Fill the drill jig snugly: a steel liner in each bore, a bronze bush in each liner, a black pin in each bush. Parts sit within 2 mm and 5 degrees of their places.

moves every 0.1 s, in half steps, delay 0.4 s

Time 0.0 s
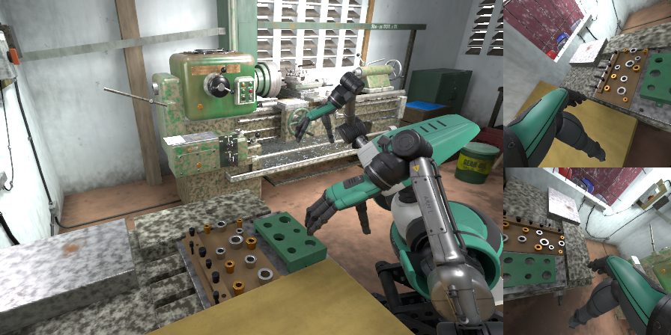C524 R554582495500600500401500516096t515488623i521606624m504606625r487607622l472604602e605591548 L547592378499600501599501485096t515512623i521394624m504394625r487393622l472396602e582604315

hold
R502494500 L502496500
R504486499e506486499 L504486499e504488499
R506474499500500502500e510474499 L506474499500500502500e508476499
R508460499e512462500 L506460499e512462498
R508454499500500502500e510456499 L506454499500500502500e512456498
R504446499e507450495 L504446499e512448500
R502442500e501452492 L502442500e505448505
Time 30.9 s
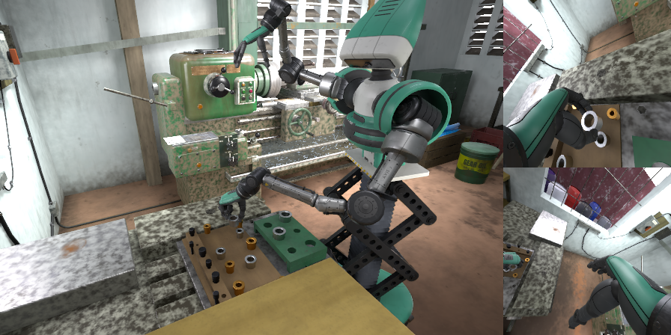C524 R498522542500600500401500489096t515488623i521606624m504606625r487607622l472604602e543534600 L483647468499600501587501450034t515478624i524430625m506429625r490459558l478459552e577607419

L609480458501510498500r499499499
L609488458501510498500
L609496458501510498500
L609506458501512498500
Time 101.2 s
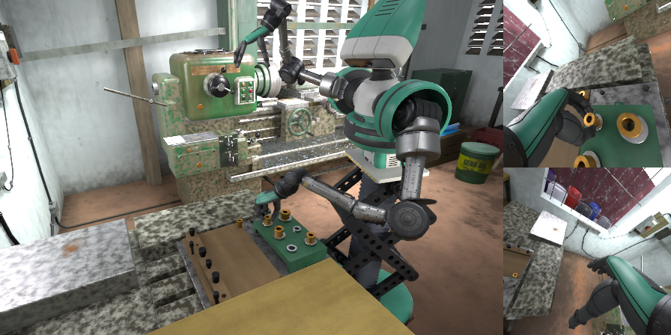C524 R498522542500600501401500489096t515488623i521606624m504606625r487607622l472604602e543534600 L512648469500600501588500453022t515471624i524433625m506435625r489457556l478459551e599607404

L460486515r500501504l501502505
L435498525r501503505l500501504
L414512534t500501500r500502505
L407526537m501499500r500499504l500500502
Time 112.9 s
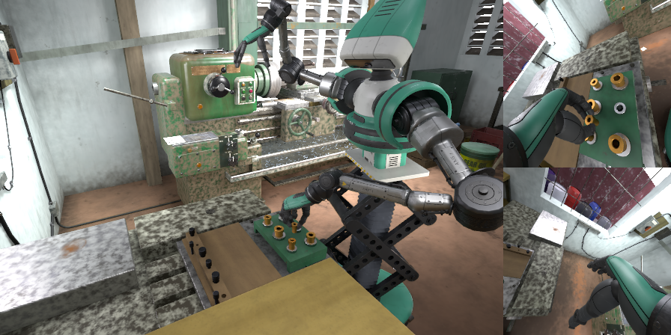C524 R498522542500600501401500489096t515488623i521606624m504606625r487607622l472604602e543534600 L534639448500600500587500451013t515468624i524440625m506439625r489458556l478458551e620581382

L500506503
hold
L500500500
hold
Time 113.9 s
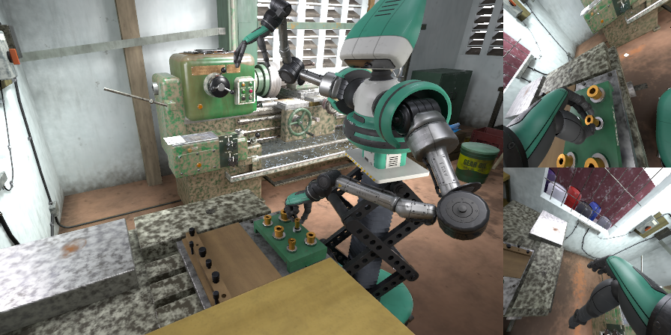C524 R498522542500600501401500489096t515488623i521606624m504606625r487607622l472604602e543534600 L538644460500600500580500439013t515468624i524440625m506439625r489458556l478458551e619592387

L500516500
L501514498
hold
hold
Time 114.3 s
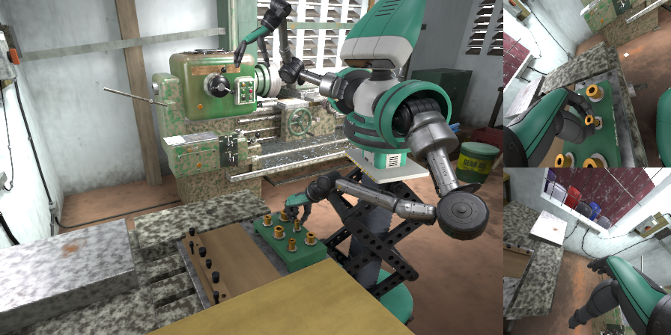C524 R498522542500600501401500489096t515488623i521606624m504606625r487607622l472604602e543534600 L538646460500600500580500439013t515468624i524440625m506439625r489458556l478458551e619592388

hold
L500502500t500492498i499504499m500504499
L500498500t499500500i500501500m500501500
L500496500t500501500i500499500m500499500
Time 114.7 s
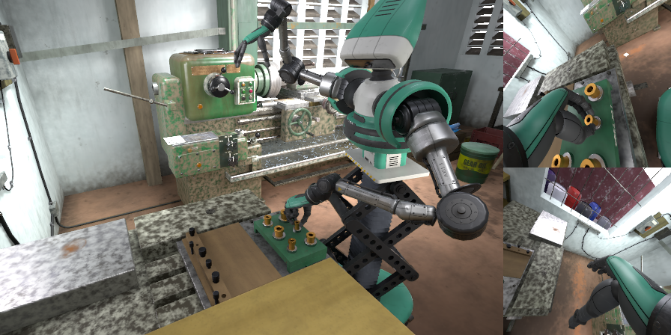C524 R498522542500600501401500489096t515488623i521606624m504606625r487607622l472604602e543534600 L538648461499600500580501439013t515468624i524440625m506439625r489458556l478458551e619593388

L500492500t500501500i500498500m500498500
L500478500t501501500i500497500m500498500
L500466500t500502500i500497500m500497500
L501472498i500497500r500500501l500500501
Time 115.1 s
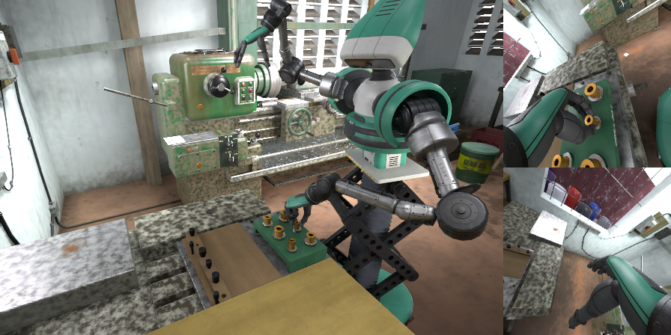C524 R498522542500600501401500489096t515488623i521606624m504606625r487607622l472604602e543534600 L537647461499600500580501439015t514469624i524440625m506439625r489458556l478458551e619593388

L500486500t500502500i500497500m500498500r500500503l500502504
Li499498500m500498500r500501503l500501503
Lm500499500r500502507l501502505
Ll501500503
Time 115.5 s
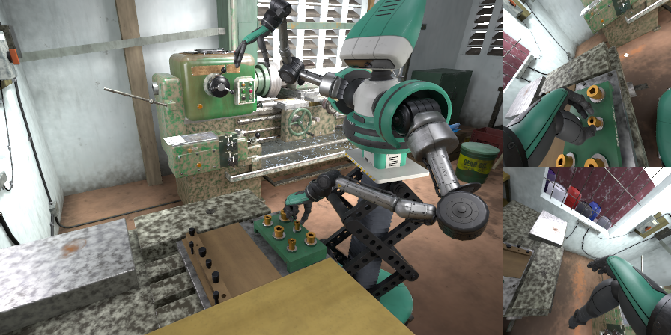C524 R498522542500600501401500489096t515488623i521606624m504606625r487607622l472604602e543534600 L537644460499600500580500439019t515471624i525437625m506436625r489458556l478458551e618592387

Lr500500504l500500503
Lr500500502l500500502
Lt516518500i498509500m498512498r500502506l501502498
Lt515532500i497517494m498516492r500501506
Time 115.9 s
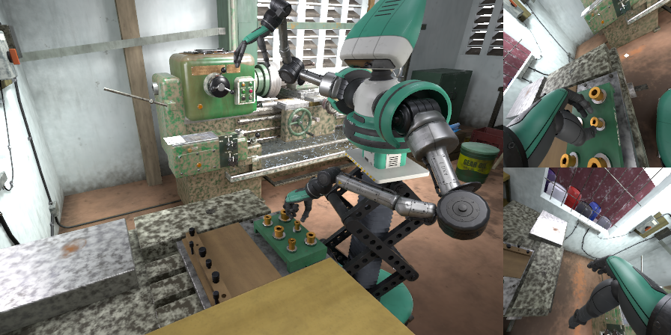C524 R498522542500600501401500489096t515488623i521606624m504606625r487607622l472604602e543534600 L537642460500600500580500439024t515472624i524434625m506433625r490459560l478460555e618591387

Lt515529500i498517494m499516492r500501506
Lt515521497i498517492m501515490r500502505
Lt516514494i499513492m501514489r500502505
Lt518508493m501512489r500502505
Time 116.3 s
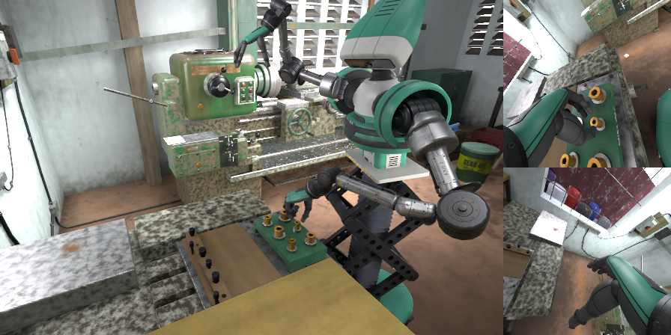C524 R498522542500600501401500489096t515488623i521606624m504606625r487607622l472604602e543534600 L537642460500600500580500439025t518476625i523435625m506436625r490460566l478461557e618591387

Lt518505493i500505495m501507491r500502505
Lt514501495i500503495m500504493r501502505
Lt514500495i500503495m500502494r501502505
Lt515498493i500502495m500501494r500501505
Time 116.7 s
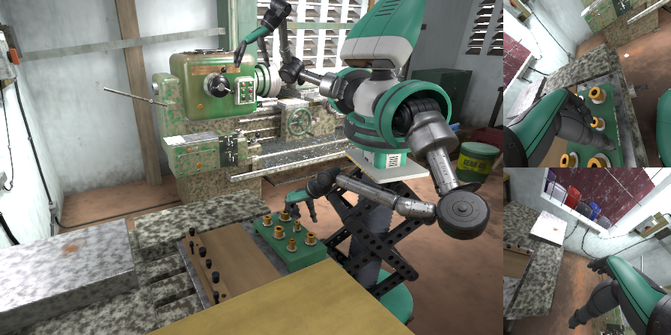C524 R498522542500600501401500489096t515488623i521606624m504606625r487607622l472604602e543534600 L537642460500600500580500439036t540509623i520458616m505458613r490463574l479462555e618591387

Lt516498492i500502495m500500494r500501505
Lt516497491i500502495m500500496r500501505
Lt515496491i500502495r500501505
Lt515496491i499502495r500500505
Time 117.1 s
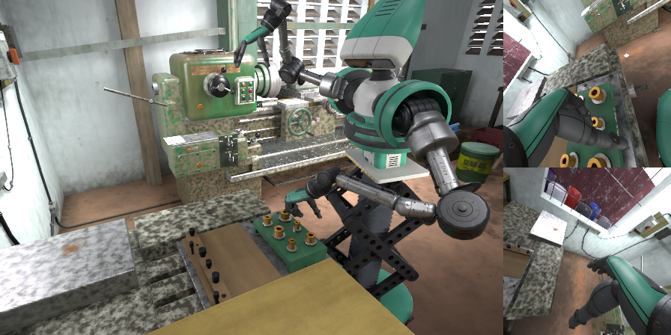C524 R498522542500600501401500489096t515488623i521606624m504606625r487607622l472604602e543534600 L537642461500600500580500439033t560513615i520464609m506465602r491465580l479462555e618591387

L504508501t515495489i499501495r500500505
L508516503t515494487r500500505
L513524507t516493484r500500505
L514526508t514493484r500500505
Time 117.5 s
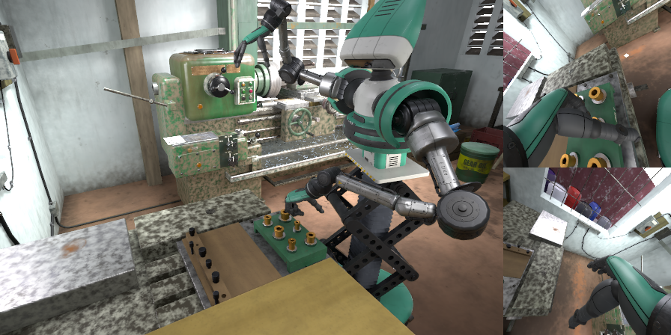C524 R498522542500600501401500489096t515488623i521606624m504606625r487607622l472604602e543534600 L537642460500600500580500439029t581510604i520467602m506466596r491467587l479462555e618591387

L512526504t512493484
L508524503t511493483
L504524501t509492483
L502528501t507493485
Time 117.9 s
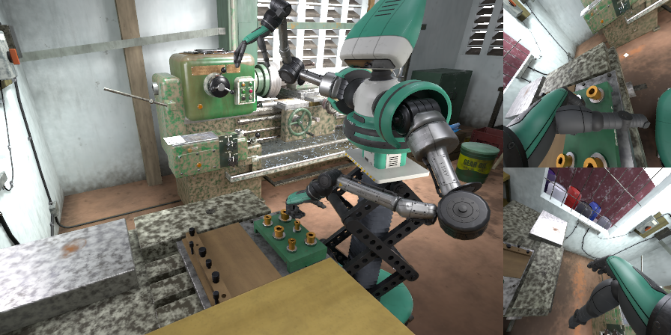C524 R498522542500600501401500489096t515488623i521606624m504606625r487607622l472604602e543534600 L539645461500600500580500439021t600503588i519468597m506466596r491467594l479462555e619592387

L500530500
L503532500501500498500m500499502
L504536498m500498504
L502538497m500497507
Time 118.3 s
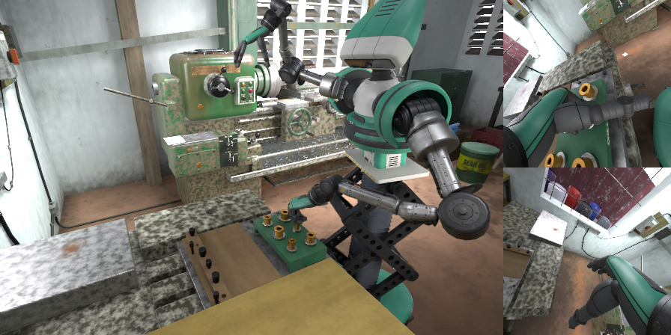C524 R498522542500600501401500489096t515488623i521606624m504606625r487607622l472604602e543534600 L540650462500600500580500439011t615493566i519468597m506466596r491467597l479462555e621593388

L504530498m500495509
L507522497m500493510
L508522496m499491512
L508522496m499490513
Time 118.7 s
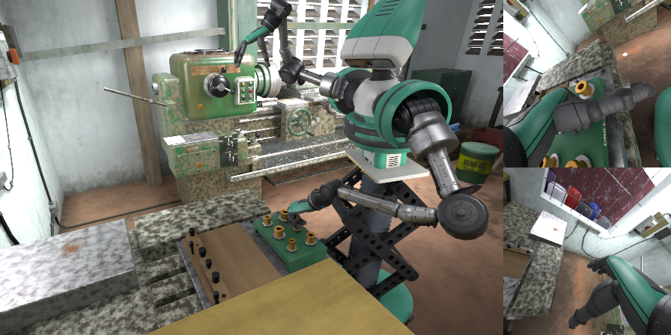C524 R498522542500600501401500489096t515488623i521606624m504606625r487607622l472604602e543534600 L540654462499600501579501439006t619489557i519468597m506467593r491467597l479462555e621595390

hold
L507510497m499490513
L504490498m499490512
L502476501m500490512
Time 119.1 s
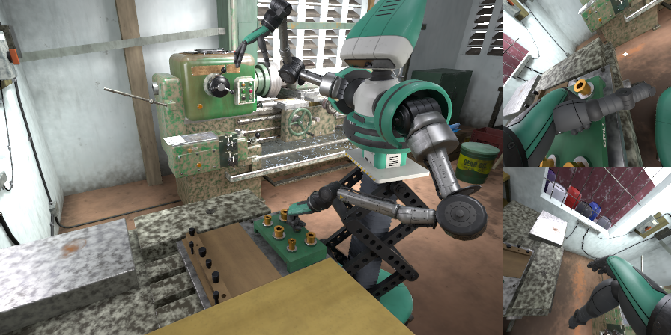C524 R498522542500600501401500489096t515488623i521606624m504606625r487607622l472604602e543534600 L540655462498600501579502439006t619489557i519468597m506468592r491467597l479462555e621595390

L498470506m501493508
L489470522m501501499
L477472543m500507493
L467478563m500507492
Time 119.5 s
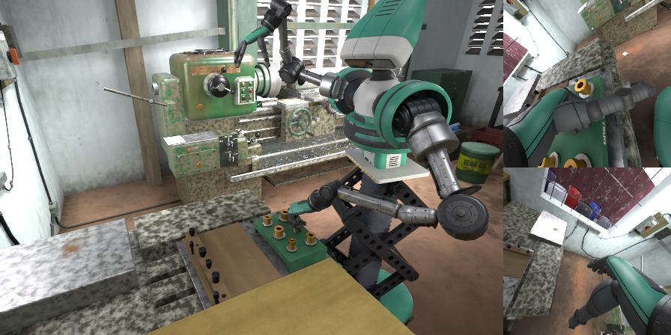C524 R498522542500600501401500489096t515488623i521606624m504606625r487607622l472604602e543534600 L540654462500600500580501439009t619489557i519468597m505462600r491467597l479462555e621595390

L462488571m500505494
L466500564m500502497
L479510544
L489518522
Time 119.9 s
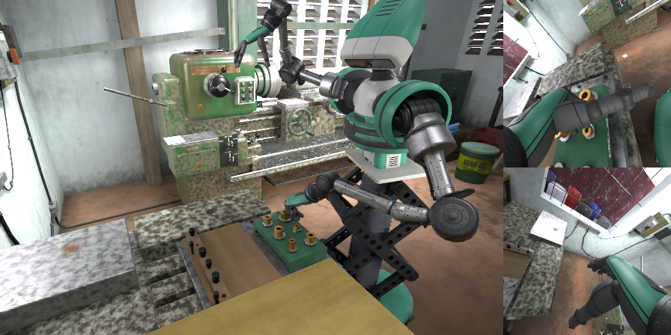C524 R498522542500600501401500489096t515488623i521606624m504606625r487607622l472604602e543534600 L537648468500600501580501439009t619489557i519468597m506462600r491467597l479462555e618598392

L498526506
L500528500
L503530500
L503534500i501500502r500498501
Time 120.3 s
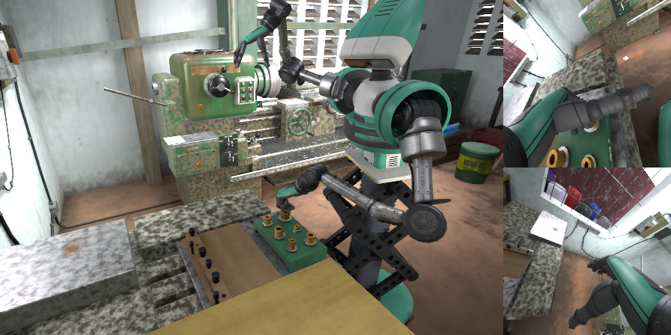C524 R498522542500600501401500489096t515488623i521606624m504606625r487607622l472604602e543534600 L532649479500600501580500439007t619489557i519468597m506465596r491467597l479462555e610608402

L503536500i501499503r500497502
L501532498i501499504r499496503
Li501497505r499495505
Li501495506m499500501r499494507
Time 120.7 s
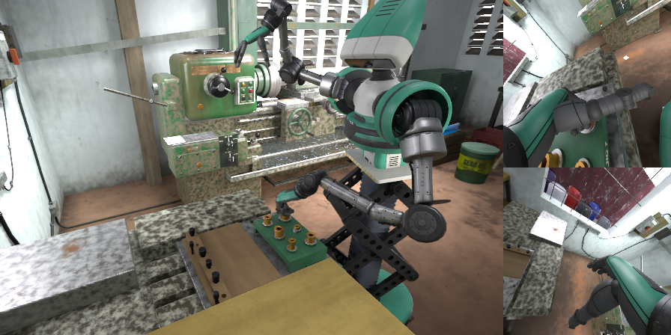C524 R498522542500600501401500489096t515488623i521606624m504606625r487607622l472604602e543534600 L531653479499600501579501439007t619489557i519469596m506466596r491468596l479462555e610609404

Li500492507r499493509
Li499490508m499499502
Lm500499501r499493509
L504520498i501490508m501498501
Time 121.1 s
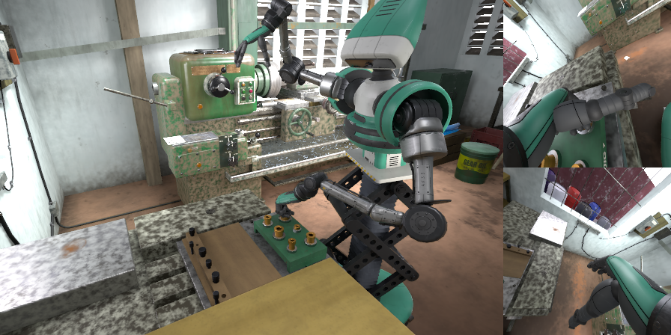C524 R499522542500600501401500489096t515488623i521606624m504606625r487607622l472604602e543534600 L531655480498600501580502439005t619489557i520471596m506466595r491467595l479462555e611610404

L504502498i502491508m502499500r500494508
L504482498i502492508r500495506
L495472497500500497500i501497505m500501499r500497503
L483468493i500505497r501502496
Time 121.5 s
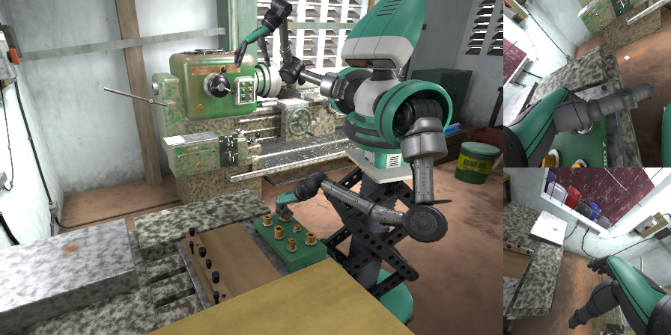C524 R499522542500600501401500489096t515488623i521606624m504606625r487607622l472604602e543534600 L531655479498600501579502439007t619489557i518468598m505465597r490467597l479462555e611610404

L464470482500496500500i500507493r501504494
L445476470500490500500i500506494
L431484466500488500500i500503496r500502497
L433496467500490500500
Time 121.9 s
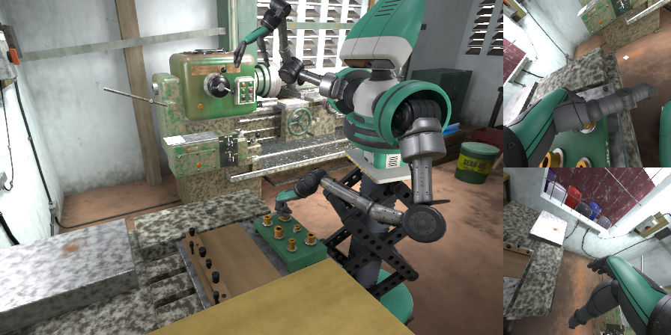C524 R498522542500600501401500489096t515488623i521606624m504606625r487607622l472604602e543534600 L531651479500600500580500439011t619489557i520461605m506465596r490462603l479462555e610609404

L451506475500494500500
L473516486500496500500r500501500
L490522493
L497526498
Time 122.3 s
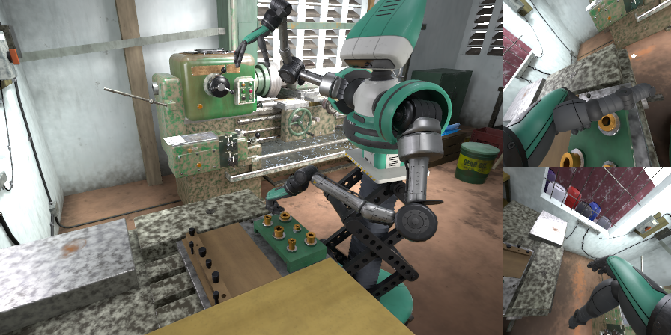C524 R498522542500600501401500489096t515488623i521606624m504606625r487607622l472604602e543534600 L520647473500600501583500444007t619489557i520468598m506465596r491466597l479462555e605609404

L500530500
L502532501
L504536501i499500501m499500502r499499500
L504536498m499499503r499498501
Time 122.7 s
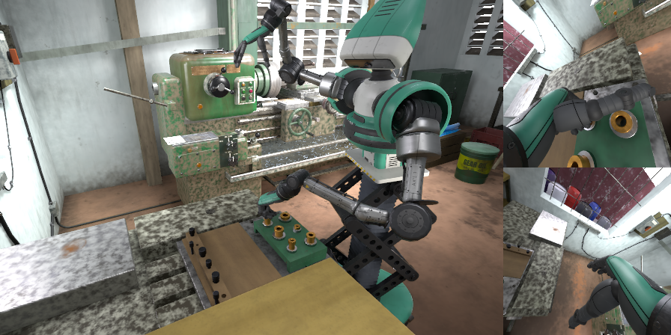C524 R498522542500600501401500489096t515488623i521606624m504606625r487607622l472604602e543534600 L514650470500600501584500446007t619489557i520468598m506466596r491467597l479462555e602609405

L504528498i499500502m499499504r499497501
L507524497i500499503m500497506r500497503
Li501497504m500496507r500496505
Li501496504m501494508r500496506
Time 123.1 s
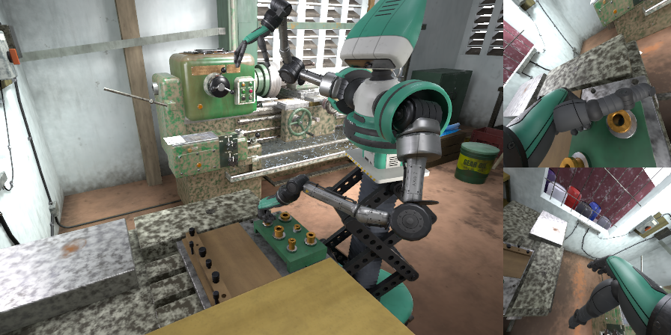C524 R498522542500600501401500489096t515488623i521606624m504606625r487607622l472604602e543534600 L514655471499600501584501446006t619489557i519469597m505467595r490467596l479462555e602610406

Li501495504m501493509r500496507
L506512499i501494504m500492509r500497506
L504492498i501495503m499492509r500498505
L502478497i501498501m499494507r499499502
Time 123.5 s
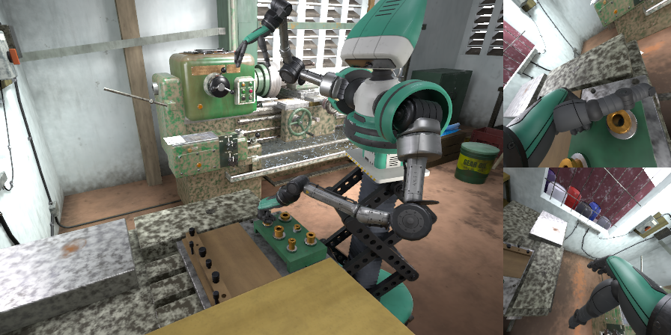C524 R498522542500600501401500489096t515488623i521606624m504606625r487607622l472604602e543534600 L514655471498600501584502446005t619489557i519470597m505467595r490466596l479462555e603610406

L501472496i500502498m499498503r499502497
L508472489i499504497m499504495r500502495
L516474474500496500500m500506493
L525476459500494500500
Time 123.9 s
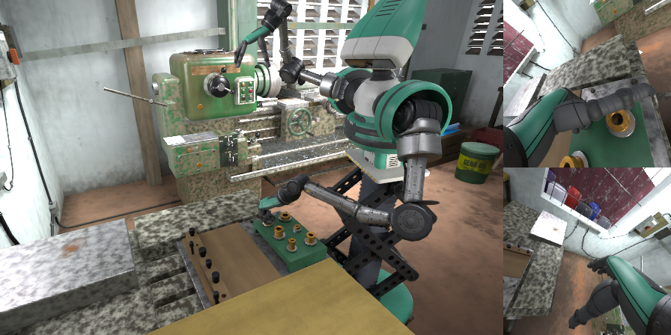C524 R498522542500600501401500489096t515488623i521606624m504606625r487607622l472604602e543534600 L515654470500600500584501446011t619489557i520464601m506461602r491464602l479462555e603610406

L528482447501492498500m501502497
L529492442501492498500
L527500445500492500500
L523508457498494499500
